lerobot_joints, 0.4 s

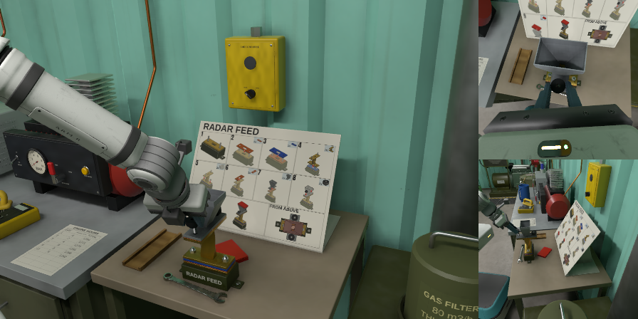R joints 24 3 129 53 38 83, 500 -77 187, 50 31 -81, 54 -84 0, 29. Torso joints 424. Camera 68 -677 612, 64 67 -38, 71 -71 -5
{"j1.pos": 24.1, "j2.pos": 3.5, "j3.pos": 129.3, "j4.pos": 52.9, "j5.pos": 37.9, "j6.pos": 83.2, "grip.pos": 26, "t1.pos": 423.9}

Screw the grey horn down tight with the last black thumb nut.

{"j1.pos": 23.0, "j2.pos": 5.3, "j3.pos": 129.7, "j4.pos": 55.6, "j5.pos": 36.0, "j6.pos": 80.8, "grip.pos": 17, "t1.pos": 423.9}
